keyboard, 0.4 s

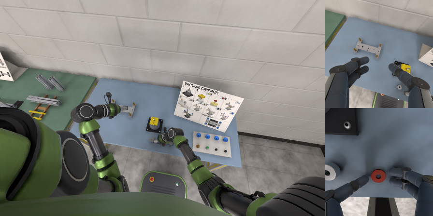R 10 968 277, 1 100 0, 100 -1 -5, 39, tips 0 -28 129, 12 27 130, -12 28 131. L -252 637 394, -2 79 61, 100 0 3, 43, tips 0 30 145, 12 -30 147, -12 -30 147. Base. Camera 969, 0 85 52, 100 0 0

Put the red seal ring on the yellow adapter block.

R> x15 thumb 0 6 -1 index 0 -5 0 middle 0 -5 0
